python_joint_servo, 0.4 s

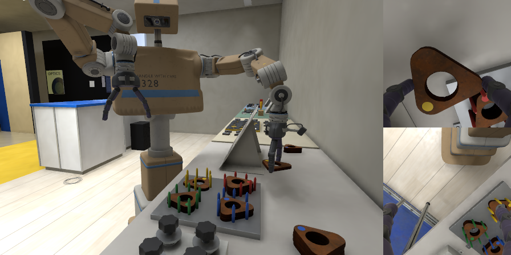R joints 128 26 -107 134 -67 24 108, 276 -186 268, 0 0 -100, 0 100 0, 126, tips 0 -74 146, 0 74 147. L joints 92 12 -123 46 -66 24 -108, 511 268 101, 0 0 -100, 55 -84 0, 87, tips 0 53 146, 0 -50 147. Torso joints 615. Base. Camera 1055 -284 352, -90 39 -17, 40 92 0
right.servo_j([2.228, 0.462, -1.865, 2.339, -1.171, 0.422, 1.876])
right.gripper.move(0.126)
right.move_thumb(0.000, -0.074, 0.146)
right.move_index(0.000, 0.074, 0.147)
left.servo_j([1.614, 0.205, -2.154, 0.810, -1.155, 0.417, -1.877])
left.gripper.move(0.087)
left.move_thumb(0.000, 0.053, 0.146)
left.move_index(0.000, -0.050, 0.147)
torso.move(0.615)
base.move(0.000, 0.000, 0.000)

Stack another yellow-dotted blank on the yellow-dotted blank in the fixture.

right.servo_j([2.227, 0.463, -1.865, 2.340, -1.170, 0.421, 1.876])
left.servo_j([1.635, 0.018, -2.184, 0.883, -1.109, 0.424, -2.006])
left.gripper.move(0.072)
left.move_thumb(0.000, 0.032, 0.145)
left.move_index(0.000, -0.021, 0.144)
